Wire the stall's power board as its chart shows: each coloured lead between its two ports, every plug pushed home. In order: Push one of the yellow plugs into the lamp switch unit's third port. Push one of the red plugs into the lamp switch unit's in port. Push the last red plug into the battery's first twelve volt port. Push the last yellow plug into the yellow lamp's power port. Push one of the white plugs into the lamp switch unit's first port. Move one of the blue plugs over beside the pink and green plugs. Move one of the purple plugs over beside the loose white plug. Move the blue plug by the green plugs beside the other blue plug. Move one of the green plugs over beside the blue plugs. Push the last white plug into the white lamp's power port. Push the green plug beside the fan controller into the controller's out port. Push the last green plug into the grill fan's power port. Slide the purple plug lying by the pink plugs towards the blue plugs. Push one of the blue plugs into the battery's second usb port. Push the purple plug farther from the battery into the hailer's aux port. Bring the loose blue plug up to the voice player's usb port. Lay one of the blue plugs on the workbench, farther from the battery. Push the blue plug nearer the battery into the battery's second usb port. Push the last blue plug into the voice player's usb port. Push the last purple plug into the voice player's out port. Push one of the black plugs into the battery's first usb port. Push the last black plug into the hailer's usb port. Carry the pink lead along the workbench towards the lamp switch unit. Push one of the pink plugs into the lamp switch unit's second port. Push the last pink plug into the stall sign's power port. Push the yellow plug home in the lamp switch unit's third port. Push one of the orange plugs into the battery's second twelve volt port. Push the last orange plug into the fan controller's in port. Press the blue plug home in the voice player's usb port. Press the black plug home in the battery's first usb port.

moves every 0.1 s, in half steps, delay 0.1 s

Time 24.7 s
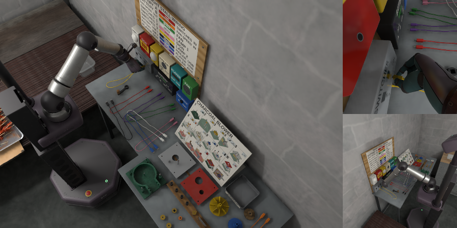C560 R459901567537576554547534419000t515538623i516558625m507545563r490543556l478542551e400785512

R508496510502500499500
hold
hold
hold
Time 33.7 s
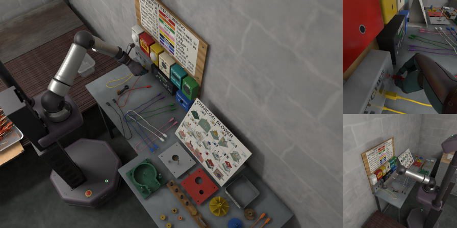C560 R465901557551580533554500416000t514537623i516558626m507545562r490543556l478542550e393791519

R507500506502500499500
R508500508502502499500t507528487i507468483
R508500510t507529486i507466482
R509498511502502499500
R509498511502502499500t508530486
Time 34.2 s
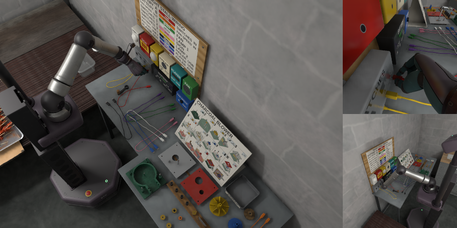C560 R465901558551580532553500415000t514538623i516558626m507545562r490543556l478542550e394792519

R510498513502502499500
R512498512502502499500
R509498511
hold
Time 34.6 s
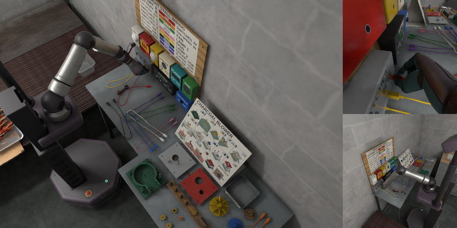C560 R466901558552580531552500414000t515538623i516558626m507545562r490543556l478542550e394793520

hold
hold
R505500502500500500500t506522491i505473488
R501500497500498500500t502508498i501490497
R500500494502490499500t500499500i500501500
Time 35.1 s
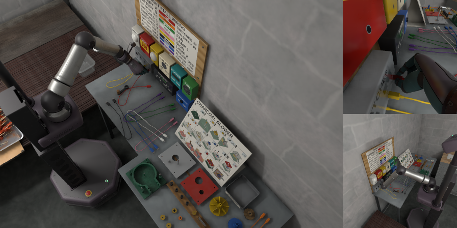C560 R466901558552580531551500414000t514538623i516558626m507545562r490543556l478542550e394793520

R499498492503482497500t500497500i500503500
R489484485503482497500t500495500i499504500
R474468474t501492500i499505499m500499505r500498503l501498502
R458450457500500500500t501494501m500499504r500497504l500498505e464440482
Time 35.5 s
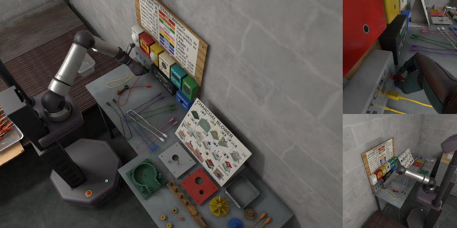C560 R466901558551579535557500418004t514534624i515562626m507545562r490543556l478542550e393791519

R450446443500510500500t501497500i500501499m500499507r500499504l500499504
R455458434500524500500t500500501r500499507l500499506
R469478431500534500500m500501504
R480494430500542500500m500501503
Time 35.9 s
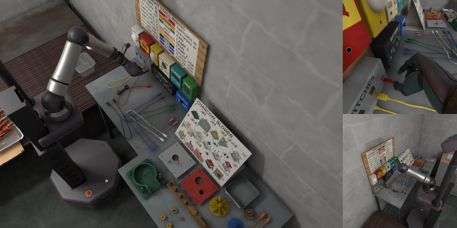C560 R459894551552579534555500416010t515529624i515565625m507543569r490541562l478539556e388781516

R487502432500546500500l501500501
R492512438500548500500m499500502r500500501l501500501
R497524447500548500500
R504540462501548502500m500500502
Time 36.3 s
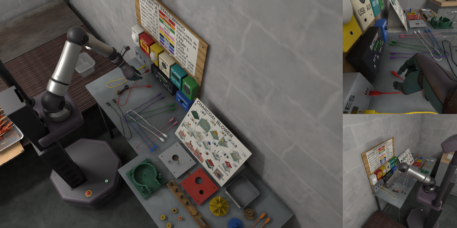C560 R457893540558578521534500406010t515530625i515565625m506544572r490540566l479539559e389781515

R506550474501546502500
R506548484500538500500
R506538489498528501500
R503524492500518500500m500499500
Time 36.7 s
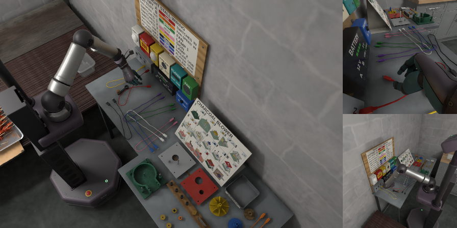C560 R458900534561579506509500400010t515530625i515565625m506544574r490540566l479539560e394789518

hold
hold
hold
hold
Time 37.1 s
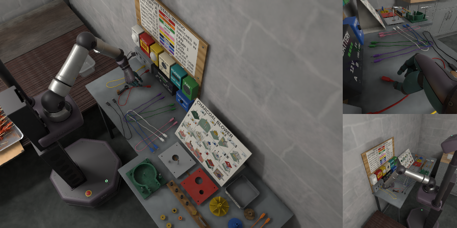C560 R458903534562579501501500400009t515530625i515565625m507543574r490540566l479539560e396793519

R517506499
R534516499
R549526499
R553532497
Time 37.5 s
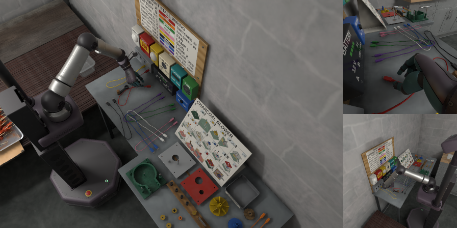C560 R461905534562579501501500400009t515530625i515564625m507543574r490540566l479539560e397794519

R544534497500498500500
R532532498
R516522498
R508512499
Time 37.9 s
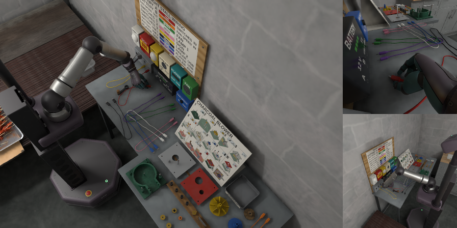C560 R468910534561579501502500400009t515530625i515564625m507543574r490540566l479539560e401800519

R503504497
hold
hold
Rt500506500i500496500
hold
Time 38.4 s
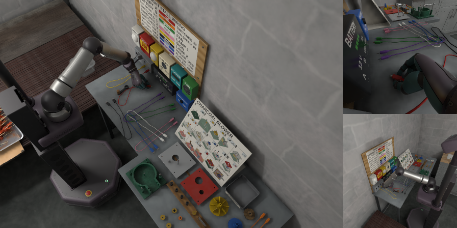C560 R468911534562579502502500400008t515530625i515564625m507543574r490540566l479539560e402802519

Rt499506499i500495500
Rt499507499i501495500
Ri501495500
Rt499505498i501495498
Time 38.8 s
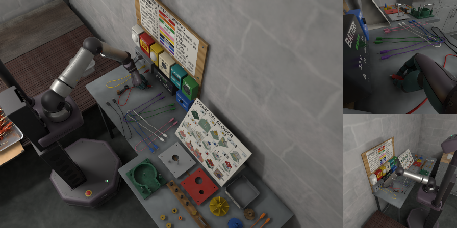C560 R468911534562579502502500400001t516535625i516559626m507543574r490540566l479539560e402802519

Rt500515494i502486494m500500497r500500498l500501498
Rt502524490i504478490r500500497l501500497
Rt501525489i504477490m500500497r500500497l501500497
Rm500500497r500500497l501500497
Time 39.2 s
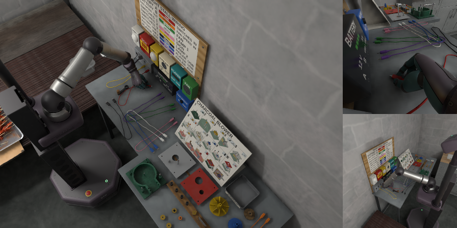C560 R468911534562579502502500400000t517537624i516558625m507543572r490540564l479539557e402802519

Rm500500497r500500497
Rm500500497r500500497l500500498
Ri502476489m500500497r500500497l500500498
hold
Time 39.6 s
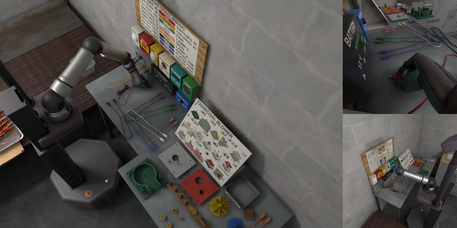C560 R468911534562579501502500400000t517538624i518558625m507543567r490540560l479539554e402802519

R498488496t502523491m500500497r500501497l500501498e493492503
R496466495
R498452494500490500500t502520492i501479491m500501498
R503454497500478500500t502512496i500486495m500501498r499501499l500501499
R511468500500464500500t502510497i502490497
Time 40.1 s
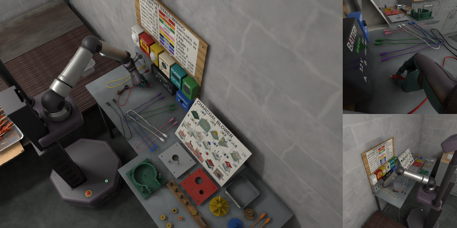C560 R468908534562579502503500400000t516537624i516558625m507544564r491541557l479540552e401799519

R514478503500458500500i502489496m500501499r500501499l500501499
R515484505500454500500r500502499
R514488503500454500500
R514488503500454500500
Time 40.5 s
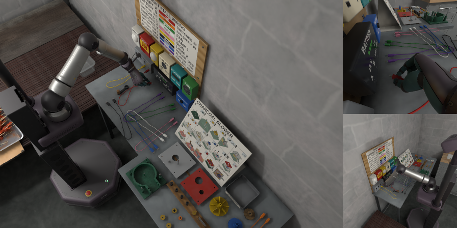C560 R470904534560579514523500403000t517536624i516558625m507545563r490542556l478541551e398792517

R514490503501456502500
R516488502501458502500
R514490503501460502500e484482498
R517490504500464500500
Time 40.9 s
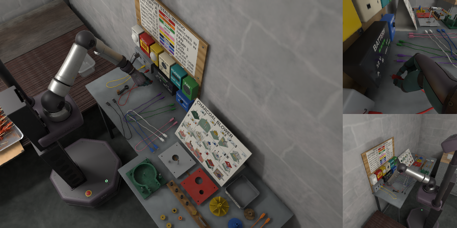C560 R472902536554579528546500411000t517536624i516558625m507545563r490543556l478541551e396787516

R519494509498472501500
R519496509498482501500
R514496507500490500500
hold
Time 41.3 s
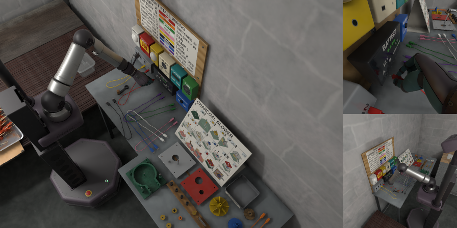C560 R475901538548580536560500420000t517536624i516558625m507545563r490543556l478541551e395786516

hold
hold
hold
R503500501500498500500
R507502506
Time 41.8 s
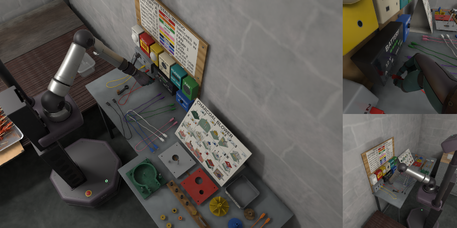C560 R476901539548579538562500422000t517536624i516558625m507545563r490543556l478541551e395786515

R509502507
R509500507
R507500506500506500500
R505498507500514500500
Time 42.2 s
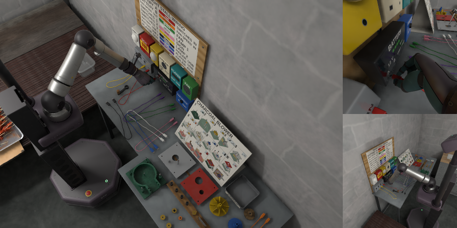C560 R477901540547580538563500422000t517536624i516558625m507545563r490543556l478541551e396787516

R506498508500518500500t502514495i502487495
R506500508501516502500t503516494i503485494
R508500508t503519493i503482493
R508500508502506499500t504520492i504480492
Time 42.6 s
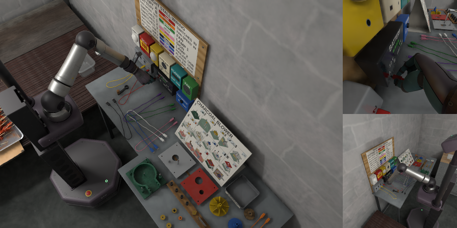C560 R477901541550580534557500418000t515537624i516559625m507545563r490543556l478541551e397788515

Rt504522490i504478490
Rt505523490i504476489
Ri501475488
Rt507521491i503476489
